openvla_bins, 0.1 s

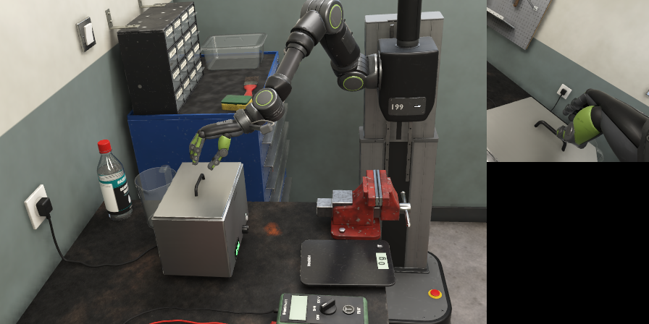R -98 -1 1308, -33 91 23, -94 -31 -13, 24, tips 17 30 113, 25 71 114, 6 70 114, -11 71 111, -28 72 99. Camera 1668, -9 -87 -48

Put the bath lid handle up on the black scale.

128 128 128 128 128 128 75 128 128 128 128 128 128 128 128 128 128 128 128 128 128 128
